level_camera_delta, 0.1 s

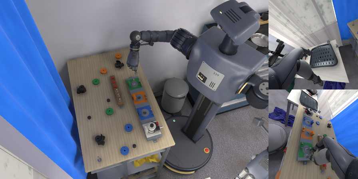R 9 1067 916, 1 100 9, -15 9 -98, 0, tips 15 36 124, 16 55 125, 7 44 64, -10 41 58, -22 41 52. L 405 799 190, 0 100 0, 75 0 66, 96, tips 15 12 123, 21 -106 124, 4 -106 125, -13 -107 122, -28 -104 102. Base. Camera 1199, 0 82 57, 100 0 0

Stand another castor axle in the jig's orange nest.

R508496445501484500501t501506498i501494498m500500500r500500500l501500501 L500500500 B500500500
